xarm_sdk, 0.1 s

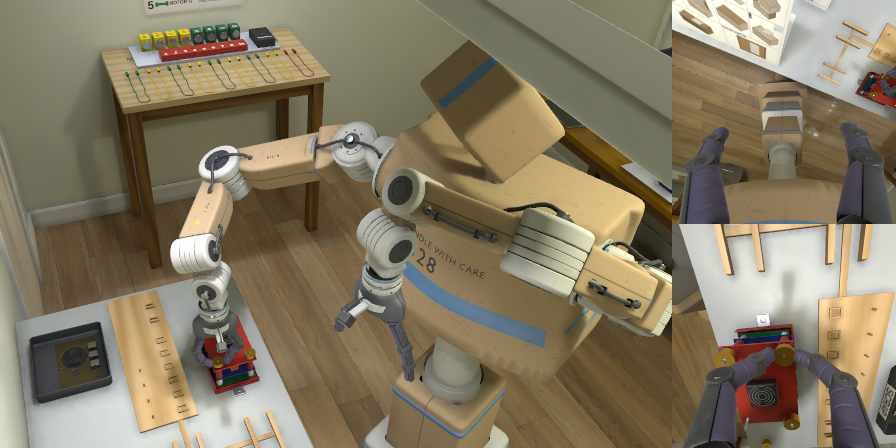R 315 -399 914, 0 0 -100, 85 -53 0, 19, tips 0 -18 145, 0 18 146. L 284 -21 1233, 0 0 -100, 0 -100 0, 126, tips 0 75 146, 0 -74 147. Base. Camera 915 409 2095, -60 -50 -62, -67 74 5
right.set_servo_cartesian([314.7, -399.4, 914.4, -179.9, 0.1, 58.3])
right.set_gripper_position(128)
right.move_thumb(0.0, -17.6, 145.4)
right.move_index(0.0, 18.0, 146.1)
left.set_servo_cartesian([284.4, -20.9, 1232.8, -179.9, 0.1, 0.0])
left.set_gripper_position(850)
left.move_thumb(0.0, 74.6, 146.0)
left.move_index(0.0, -74.0, 146.6)
base.move(0.0, 0.0, 0.0)

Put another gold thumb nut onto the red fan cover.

right.set_servo_cartesian([315.2, -398.7, 914.9, -180.0, -0.1, 53.0])
right.set_gripper_position(29)
right.move_thumb(0.0, -7.7, 141.7)
right.move_index(0.0, 1.9, 140.1)
left.set_servo_cartesian([284.2, -20.7, 1232.8, -179.9, 0.1, 0.0])
base.move(0.3, 0.2, 0.0)
